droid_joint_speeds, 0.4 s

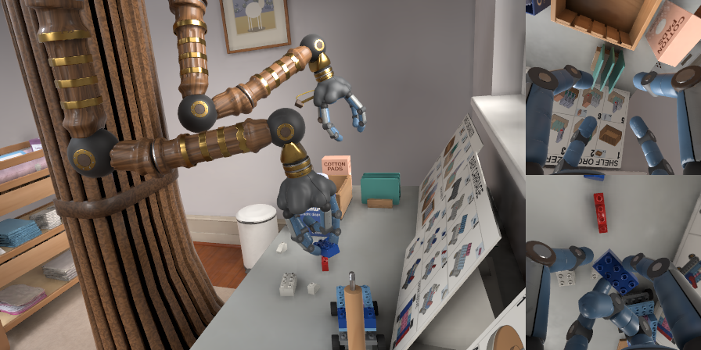R joints 0 -8 -19 106 -1 -86 54, 522 -66 104, 16 9 -98, 81 -58 8, 4, tips 0 -50 179, 30 1 184, 0 -26 113, -16 -1 181. L joints 93 -23 -55 131 -12 -97 -72, 499 419 266, 28 14 -95, -88 42 -20, 80, tips 0 50 179, 50 0 179, 0 -50 179, -50 0 179. Torso joints 574. Camera 752 -835 526, -40 87 -29, 92 38 -13

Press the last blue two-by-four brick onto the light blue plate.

[0.06, 0.41, 0.10, -0.25, 0.00, -0.47, -1.34, 0.98, 0.000, 0.000, 0.000, 0.000, 0.000, 0.000, 0.000, 0.000, 0.000, 0.000, 0.000, 0.000, 0.00, 0.00, 0.00, 0.00, 0.00, 0.00, 0.00, 0.59, 0.000, 0.000, 0.000, 0.000, 0.000, 0.000, 0.000, 0.000, 0.000, 0.000, 0.000, 0.000, 0.000]
